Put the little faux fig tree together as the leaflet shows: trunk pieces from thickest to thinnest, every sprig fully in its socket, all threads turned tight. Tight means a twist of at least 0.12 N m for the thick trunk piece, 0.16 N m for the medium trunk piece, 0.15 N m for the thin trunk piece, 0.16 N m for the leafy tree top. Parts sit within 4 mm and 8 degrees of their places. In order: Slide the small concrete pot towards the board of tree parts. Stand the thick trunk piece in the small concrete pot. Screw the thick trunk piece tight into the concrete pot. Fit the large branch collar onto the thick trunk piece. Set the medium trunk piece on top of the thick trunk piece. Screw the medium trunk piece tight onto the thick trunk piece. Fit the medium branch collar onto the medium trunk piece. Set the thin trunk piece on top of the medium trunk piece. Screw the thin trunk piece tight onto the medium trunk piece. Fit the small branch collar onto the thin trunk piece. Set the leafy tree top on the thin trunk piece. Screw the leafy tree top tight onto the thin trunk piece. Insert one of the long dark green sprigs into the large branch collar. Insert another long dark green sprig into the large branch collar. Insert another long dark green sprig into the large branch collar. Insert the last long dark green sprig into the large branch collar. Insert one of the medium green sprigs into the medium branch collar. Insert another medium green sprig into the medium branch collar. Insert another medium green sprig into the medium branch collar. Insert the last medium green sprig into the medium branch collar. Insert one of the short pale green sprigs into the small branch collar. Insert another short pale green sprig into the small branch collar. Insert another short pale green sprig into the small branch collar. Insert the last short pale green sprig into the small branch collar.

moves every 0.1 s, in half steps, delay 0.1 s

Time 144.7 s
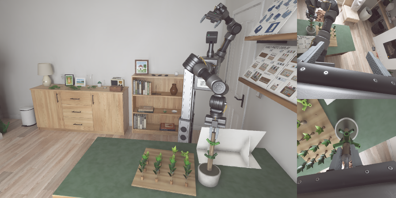C517 R600632494500600500591500459020e573530540 L619465641440559446421465550110e702465708

R500500500500400500500
R500500500500376500500
R502500499500374500500
R503500501500374500500
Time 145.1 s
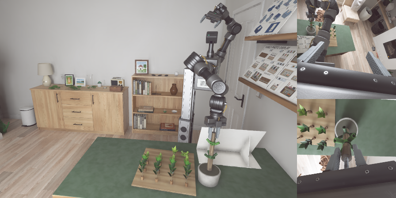C517 R600632494500600500597500525031e575528540 L619465640440559446421465550110e702465708

R501498502500374500500e521472499
R498498501498374501500
R500498500500374500500
R503498501500374500500
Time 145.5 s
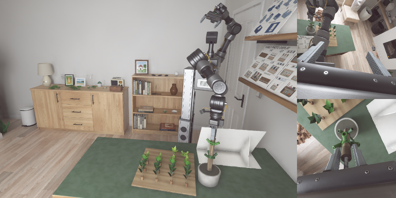C517 R600632494500600500542500591031e579523539 L619465640440559446421465550110e701465708

R500500500500374500500
R500500500500376500500
R500500500500374500500
R500498500500374500500
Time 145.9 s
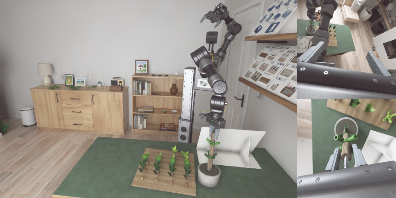C517 R600632494500600500455500589031e583519538 L619465640440559446421465550110e701465708

R501498502500374500500
R501498502500376500500
R500500500499376498500
R500500500499376498500e538482494
